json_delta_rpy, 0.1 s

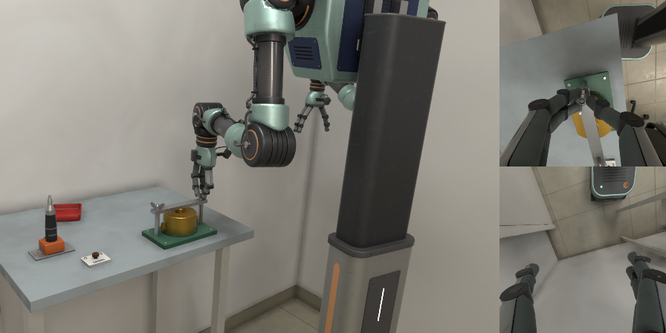R 538 -320 1103, 0 0 -100, 0 100 0, 126, tips 0 -75 146, 12 74 147, -12 74 147. L 324 249 965, 7 -1 -100, -100 5 -7, 5, tips 0 13 145, 12 -8 146, -12 -10 146. Base. Camera -773 777 1380, 82 -51 -26, -51 -86 8

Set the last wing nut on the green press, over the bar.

{"left": {"rotation": {"roll": 0.0, "pitch": 0.0, "yaw": -1.5}, "grip": 0.00, "thumb": {"thumb_x": 0.0, "thumb_y": 5.7, "thumb_z": 2.9}, "index": {"index_x": 0.0, "index_y": -3.9, "index_z": 1.6}, "middle": {"middle_x": 0.0, "middle_y": -4.5, "middle_z": 2.1}}}
